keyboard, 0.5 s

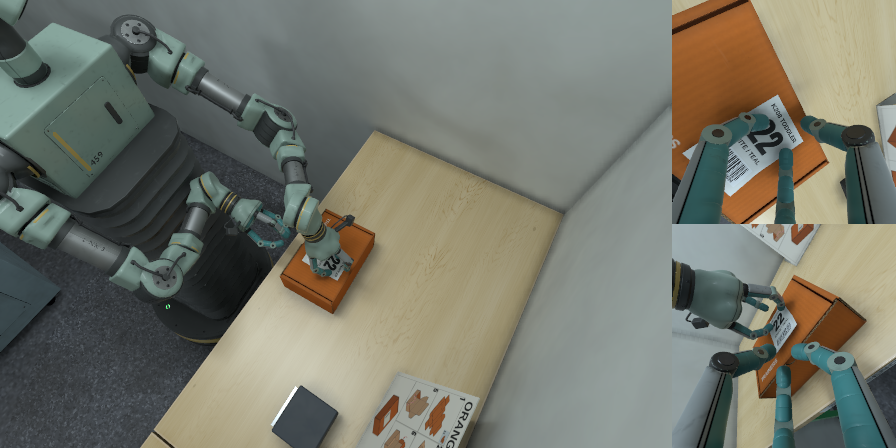R -184 974 479, 83 37 -43, -33 93 17, 22, tips 0 -19 147, 16 9 147, -16 9 147. L -38 999 404, 30 94 -16, 83 -34 -44, 43, tips 0 30 146, 27 -13 147, -27 -12 147. Base. Camera 1111, -3 88 47, 100 4 0

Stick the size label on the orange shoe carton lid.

R> x1 L> a37 f1 w19 z5 index -1 -1 -1 middle -1 -1 -2
